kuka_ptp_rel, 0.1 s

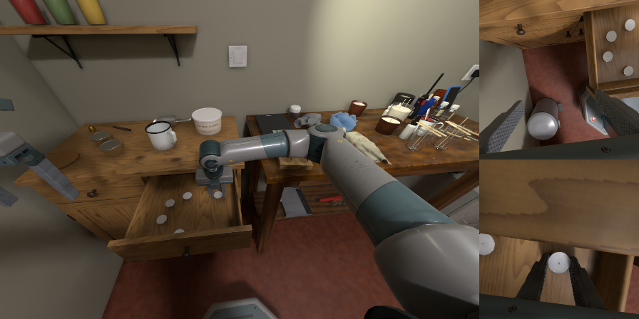R joints 82 13 -95 103 -108 86 -88, 560 32 21, 15 0 -99, 0 -100 0, 37. L joints 109 78 -84 123 107 -108 48, 423 439 266, 0 0 -100, 0 -100 0, 128. Torso joints 610. Base. Head -7 41. Camera 138 -8 589, 74 -9 -66, -12 -99 0

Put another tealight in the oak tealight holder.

R: PTP_REL {A1 1.41, A2 0.06, A3 1.06, A4 0.82, A5 1.68, A6 1.12, A7 0.45}
R: GRIP(34.0)
